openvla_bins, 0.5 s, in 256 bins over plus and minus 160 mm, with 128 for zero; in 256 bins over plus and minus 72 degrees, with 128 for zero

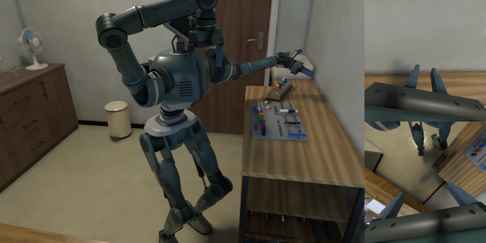R 81 -182 893, 5 89 45, 77 -32 55, 110. L 775 -282 1590, 83 51 -23, -48 42 -77, 29. Base. Camera 1486, -5 -89 -45

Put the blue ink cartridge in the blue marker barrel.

128 128 128 128 128 128 255 110 159 94 137 116 142 67 128 128 128
